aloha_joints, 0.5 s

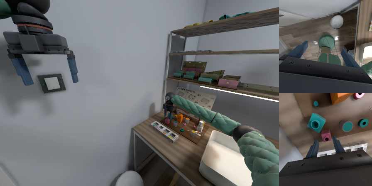R joints 59 58 -54 89 74 -98 93, 824 -510 86, 0 0 -100, -93 -37 0, 46. L joints 130 48 -85 120 -49 104 -101, 498 153 563, 0 0 -100, 0 -100 0, 110. Torso joints 608. Base. Camera 152 -27 627, 90 -26 -35, -27 -96 0
[2.267, 0.835, -1.491, 2.103, -0.854, 1.816, -1.762, 1.00, 1.034, 1.011, -0.940, 1.554, 1.286, -1.713, 1.623, 0.42, 0.608, 0.000, 0.000, 0.000]

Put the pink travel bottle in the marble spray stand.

[2.266, 0.836, -1.491, 2.103, -0.854, 1.816, -1.763, 1.00, 0.987, 1.013, -0.946, 1.552, 1.265, -1.662, 1.607, 0.42, 0.608, 0.000, 0.000, 0.000]
